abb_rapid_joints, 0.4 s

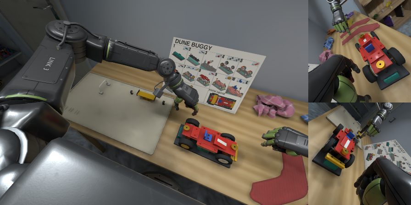R joints 17 77 -35 101 126 -49 -89, 405 -308 108, 23 21 -95, 19 95 26, 0, tips 21 44 80, 17 48 125, 6 43 75, -10 40 66, -22 39 60. L joints 91 32 -113 97 122 -35 -50, 428 17 122, -2 -8 -100, 5 100 -8, 38, tips 15 -11 125, 15 -84 125, 6 -44 74, -10 -40 66, -21 -39 59. Torso joints 445. Base. Head 22 55. Camera 90 26 624, 53 22 -82, 38 -93 0
T_ROB_R: MoveAbsJ [16.7,76.6,-34.7,101.2,126.2,-49.1,-88.5], vmax, fine, tool0;
T_ROB_R: g_MoveTo 0.0;
T_ROB_R: Set_thumb [20.8,44.3,80.4];
T_ROB_R: Set_index [17.4,47.9,124.6];
T_ROB_R: Set_middle [5.7,43.1,74.6];
T_ROB_R: Set_ring [-9.8,40.3,66.2];
T_ROB_R: Set_little [-22.4,39.0,59.6];
T_ROB_L: MoveAbsJ [91.0,32.5,-112.8,97.3,121.9,-34.8,-49.9], vmax, fine, tool0;
T_ROB_L: g_MoveTo 37.6;
T_ROB_L: Set_thumb [15.5,-11.3,124.6];
T_ROB_L: Set_index [15.2,-84.3,125.4];
T_ROB_L: Set_middle [6.0,-43.6,74.0];
T_ROB_L: Set_ring [-9.8,-40.0,65.6];
T_ROB_L: Set_little [-21.0,-39.4,59.5];
Set_torso [445.1];
Set_base [0.0,0.0,0.0];
Set_head [22.3,54.7];

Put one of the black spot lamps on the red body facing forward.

T_ROB_R: MoveAbsJ [16.6,76.5,-34.7,101.0,126.2,-49.1,-88.7], vmax, fine, tool0;
T_ROB_R: Set_thumb [20.9,43.7,79.7];
T_ROB_R: Set_index [17.4,48.0,124.6];
T_ROB_R: Set_middle [5.9,43.6,74.9];
T_ROB_R: Set_ring [-9.8,40.3,66.1];
T_ROB_R: Set_little [-22.4,39.0,59.5];
T_ROB_L: MoveAbsJ [85.4,37.3,-108.3,83.8,126.4,-46.8,-66.6], vmax, fine, tool0;
T_ROB_L: g_MoveTo 15.6;
T_ROB_L: Set_thumb [15.4,-25.9,124.7];
T_ROB_L: Set_index [15.2,-68.3,125.6];
T_ROB_L: Set_middle [6.0,-43.6,73.9];
T_ROB_L: Set_ring [-9.9,-40.0,65.3];
T_ROB_L: Set_little [-21.6,-39.3,59.7];
Set_torso [446.3];
Set_base [-0.1,-0.1,0.0];
